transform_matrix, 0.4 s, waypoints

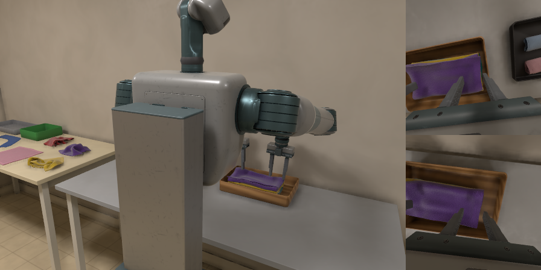R 746 -109 908, 0 5 -100, -5 -100 -5, 58. L 758 117 910, 0 -5 -100, 5 100 -5, 58. Base. Camera -666 -417 1532, 85 45 -28, 47 -88 1
right matrix: 0.999 -0.047 0.005 0.746 -0.047 -0.998 0.049 -0.109 0.002 -0.049 -0.999 0.908; gripper: 0.058
left matrix: -0.999 0.052 -0.002 0.758 0.052 0.997 -0.054 0.117 -0.001 -0.054 -0.999 0.910; gripper: 0.058
base: 0.000 0.000 0.000

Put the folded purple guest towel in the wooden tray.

right matrix: 0.996 -0.094 0.001 0.737 -0.094 -0.995 0.018 -0.117 -0.001 -0.018 -1.000 0.966; gripper: 0.069
left matrix: -0.998 0.061 0.001 0.746 0.061 0.998 -0.029 0.128 -0.003 -0.029 -1.000 0.969; gripper: 0.069
